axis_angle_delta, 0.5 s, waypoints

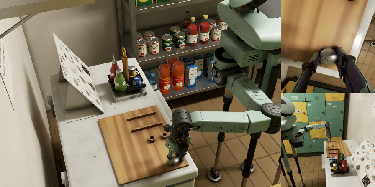R 600 282 33, 3 -13 -99, -96 -26 0, 39. Camera 982 1162 1181, -21 -74 -64, -95 31 -4

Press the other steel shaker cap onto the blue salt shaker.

position: 0.0 -0.1 1.2; rotation: 0.21 -0.79 0.57 0.1; gripper: 2.8
